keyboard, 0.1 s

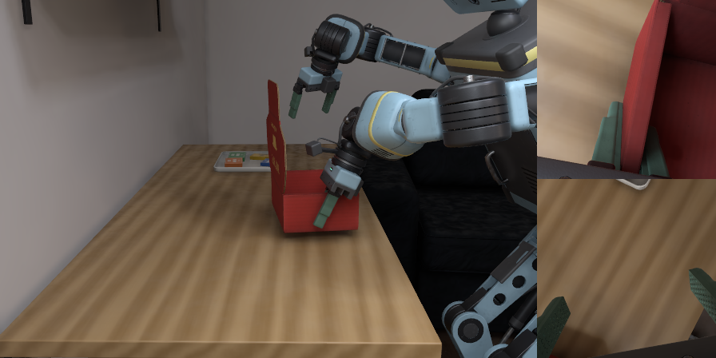R 109 189 1520, -23 91 35, 79 -3 62, 110. L 101 364 1109, -43 90 -5, -10 1 99, 9. Base. Camera 404, 0 24 97, 100 1 0

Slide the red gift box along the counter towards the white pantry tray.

L> x2 B -2 -18 0.6
